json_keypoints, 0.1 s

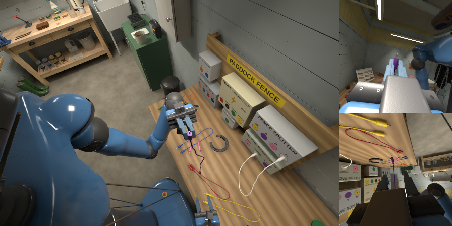R 330 -80 171, 30 77 -56, -95 32 -7, 42. L 355 61 619, -17 -89 43, -98 19 0, 11. Base. Camera 277 -117 1024, 12 55 -83, 89 -42 -15
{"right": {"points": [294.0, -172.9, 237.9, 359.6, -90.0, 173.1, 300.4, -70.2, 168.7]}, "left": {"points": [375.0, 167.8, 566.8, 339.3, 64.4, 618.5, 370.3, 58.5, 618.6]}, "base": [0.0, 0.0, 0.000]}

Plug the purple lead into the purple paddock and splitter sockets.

{"right": {"points": [297.8, -174.9, 207.9, 366.6, -94.0, 144.0, 308.2, -72.5, 138.8]}, "left": {"points": [373.7, 167.5, 582.9, 343.8, 63.1, 635.1, 363.6, 59.5, 635.2]}, "base": [0.2, 0.0, 0.000]}
